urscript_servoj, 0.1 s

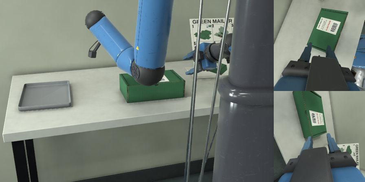R joints -40 -14 116 -3 -44 -73, 435 75 155, 67 52 -53, 55 13 83, 50. L joints 36 1 113 40 -101 -92, 473 323 169, 49 -43 -76, -85 -43 -31, 50. Torso joints 738. Base. Camera -817 270 537, 93 1 -36, 0 -100 0
servoj([-0.7054, -0.2360, 2.0244, -0.0601, -0.7749, -1.2688]) # right
rq_move(119) # right
servoj([0.6206, 0.0228, 1.9792, 0.7015, -1.7550, -1.6083]) # left
rq_move(120) # left
set_torso([0.738])
set_base([0.000, 0.000, 0.0000])

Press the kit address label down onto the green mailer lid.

halt
